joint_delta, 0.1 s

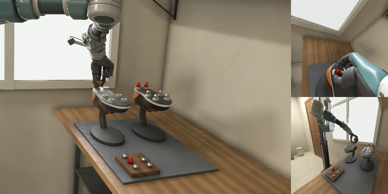R joints 104 57 -124 121 -126 39 -127, 495 -126 204, 0 1 -100, 87 49 0, 26, tips 15 27 124, 24 67 126, 6 67 125, -10 41 66, -22 39 59. Torso joints 749. Base. Camera -385 -1273 533, 69 68 -25, 72 -69 10

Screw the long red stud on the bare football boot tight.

R500500500500500501501499t500502500i500498500m500499500r500500500l500500500 B500500500
